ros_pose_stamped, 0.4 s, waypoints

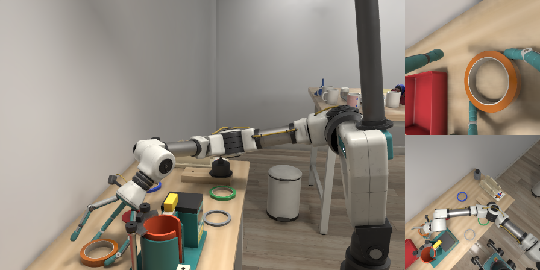R 759 252 37, 49 56 -67, -44 -50 -74, 110, tips 0 -59 200, 54 32 199, -54 32 199. Base. Camera 285 955 596, 22 -93 -30, -98 -22 -2
pose: {position: {x: 0.7590, y: 0.2520, z: 0.0369}, orientation: {x: -0.853, y: 0.325, z: -0.144, w: 0.381}}
gripper: {position: 0.1103}
thumb: {thumb_x: 0.0000, thumb_y: -0.0591, thumb_z: 0.1996}
index: {index_x: 0.0539, index_y: 0.0320, index_z: 0.1994}
middle: {middle_x: -0.0540, middle_y: 0.0322, middle_z: 0.1994}
base: {forward: 0.0000, left: 0.0000, turn_left: 0.000}

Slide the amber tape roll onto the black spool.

pose: {position: {x: 0.7551, y: 0.2442, z: 0.0953}, orientation: {x: -0.853, y: 0.328, z: -0.147, w: 0.380}}
gripper: {position: 0.0953}
thumb: {thumb_x: 0.0000, thumb_y: -0.0594, thumb_z: 0.1996}
index: {index_x: 0.0467, index_y: 0.0299, index_z: 0.1993}
middle: {middle_x: -0.0469, middle_y: 0.0297, middle_z: 0.1993}
base: {forward: -0.0007, left: -0.0003, turn_left: 0.000}
